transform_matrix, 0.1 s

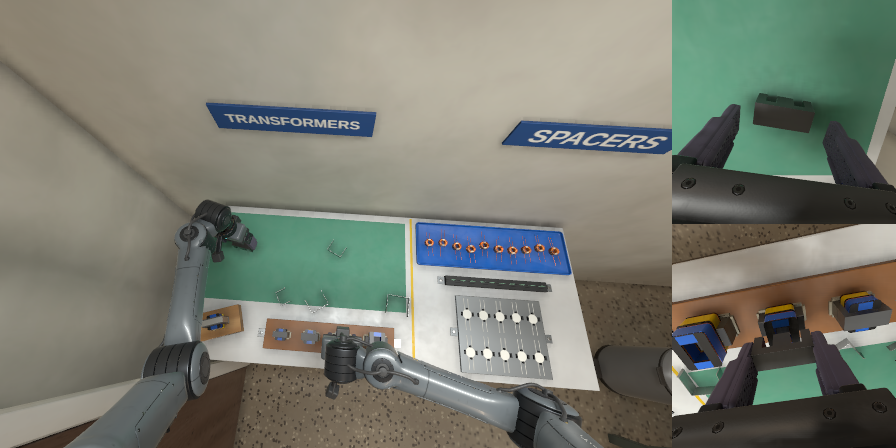R 203 -16 892, 17 -1 -98, 7 100 0, 56. L 495 310 859, 0 0 -100, 25 97 0, 87. Base. Head 0 69. Camera 216 0 1733, 36 0 -93, 0 -100 0
right matrix: -0.983 0.067 0.174 0.203 0.066 0.998 -0.014 -0.016 -0.174 -0.002 -0.985 0.892; gripper: 0.056
left matrix: -0.968 0.250 -0.003 0.495 0.250 0.968 0.001 0.310 0.003 0.000 -1.000 0.859; gripper: 0.087
base: 0.000 0.000 0.000
head: 0.001 1.201

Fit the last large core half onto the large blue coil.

right matrix: -0.982 0.076 0.173 0.204 0.074 0.997 -0.015 -0.015 -0.174 -0.002 -0.985 0.888; gripper: 0.050
left matrix: -0.969 0.249 -0.001 0.496 0.249 0.969 0.002 0.310 0.001 0.002 -1.000 0.857
